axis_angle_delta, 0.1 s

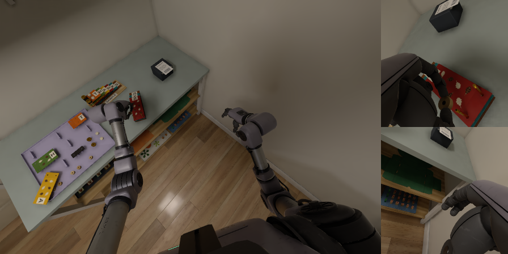R 410 -300 146, 0 0 -100, 99 15 0, 88, tips 15 -4 125, 25 98 125, 5 99 125, -11 40 66, -27 37 59. L 661 229 95, 0 0 -100, -93 36 0, 7, tips 16 -30 108, 22 -60 109, 5 -45 64, -12 -43 57, -28 -40 52. Base. Head -17 69. Camera 213 -16 784, 35 -11 -93, -29 -96 0

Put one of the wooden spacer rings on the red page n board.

right position: 0.0 0.0 0.0; gripper: 8.8; thumb: 0.0 0.0 0.0; index: 0.0 -0.1 0.0; middle: 0.0 0.0 0.0; ring: 0.0 0.0 0.0; little: 0.0 0.0 0.0
left position: 0.0 0.0 -0.5; rotation: -0.48 -0.88 0.06 0.1; gripper: 0.0; thumb: 0.0 -0.3 -0.1; index: -0.1 0.4 -0.2; middle: 0.0 0.0 0.0; ring: 0.0 0.0 0.0; little: 0.0 0.0 0.0
head: 0.1 0.0
